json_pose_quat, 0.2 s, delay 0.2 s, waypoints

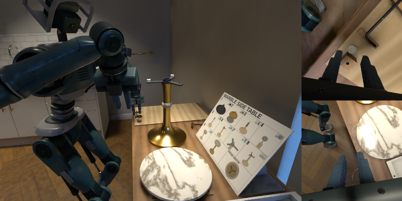R 369 -316 372, 0 41 -91, 100 2 1, 21. L 296 286 65, 1 0 -100, 77 64 1, 36. Base. Camera 496 -785 559, -8 93 -35, 100 8 -4
{"right": {"position": [0.369, -0.316, 0.372], "rotation": [0.149, -0.684, -0.698, -0.151], "gripper": 0.021}, "left": {"position": [0.296, 0.286, 0.065], "rotation": [0.004, 0.426, 0.905, 0.004], "gripper": 0.036}, "base": [0.000, 0.000, 0.000]}

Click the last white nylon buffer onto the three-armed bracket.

{"left": {"position": [0.296, 0.288, 0.059], "rotation": [0.004, 0.479, 0.878, 0.003]}, "base": [0.000, 0.000, 0.001]}
